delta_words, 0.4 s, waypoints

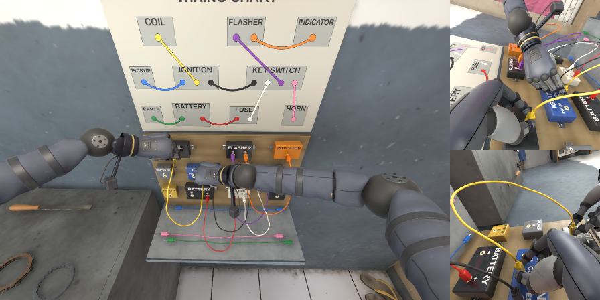R -79 512 468, -18 75 64, -98 -21 -3, 0, tips 16 37 124, 17 57 126, 7 45 63, -10 43 56, -22 41 51. L -169 402 467, 20 77 61, -98 21 5, 0, tips 17 -38 124, 18 -58 126, 6 -45 63, -10 -43 56, -22 -42 51. Base. Head 0 39. Camera 743, 0 62 78, 100 0 0

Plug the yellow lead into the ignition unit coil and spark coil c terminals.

R right 4 down 4 away 20 tipaway 0 open 1t502530486i505470485m500500500r500500500l500500500 L left 2 down 3 away 20 tipaway 0 open 1t501473487i503531484m500500500r500500499l501500501 B500500500
